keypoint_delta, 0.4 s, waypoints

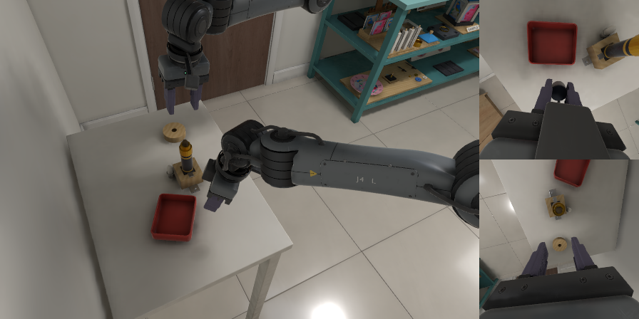R -101 525 595, -10 99 0, -90 -9 -43, 47. L -22 644 419, -28 96 6, 20 0 98, 28. Base. Camera 726, 4 77 64, 100 -6 0

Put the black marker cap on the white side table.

R492524446531496478517508524 L506545491494500471506500526
